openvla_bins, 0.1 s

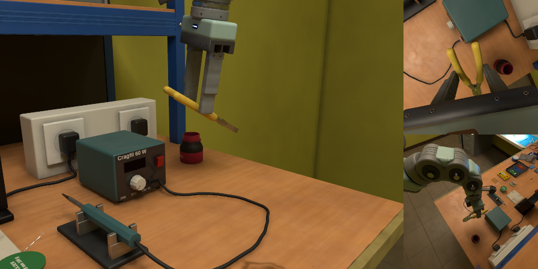R -7 -59 646, -13 93 33, -46 -36 81, 53. Base. Camera 269, 0 -97 -26

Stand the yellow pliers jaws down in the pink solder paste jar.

128 122 134 123 133 140 100 128 128 128
